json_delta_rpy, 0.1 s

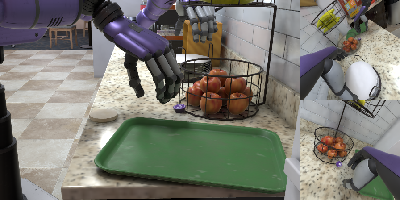R 767 162 83, 4 16 -99, 97 25 8, 71, tips 26 33 218, 37 130 219, 7 130 219, -22 131 213, -48 135 191. L 559 662 176, 1 -1 -100, -82 57 -2, 168, tips 25 43 201, 37 -206 201, 7 -207 202, -22 -208 196, -49 -203 164. Camera 1374 -618 382, -59 74 -32, 78 63 1

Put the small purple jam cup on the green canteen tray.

{"right": {"position": {"x": 1.2, "y": 2.2, "z": -1.2}, "rotation": {"roll": 1.3, "pitch": 0.3, "yaw": -3.4}}}
